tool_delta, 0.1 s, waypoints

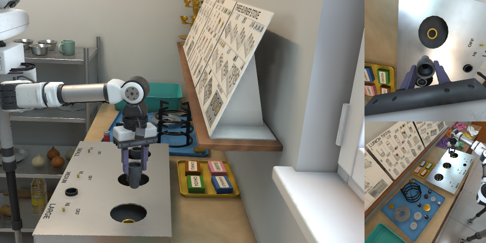R -109 501 1025, 0 100 0, -89 0 -46, 43. Base. Camera 667, 2 33 94, 100 -5 0

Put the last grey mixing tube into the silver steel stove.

R565541522500500500490 B500500500
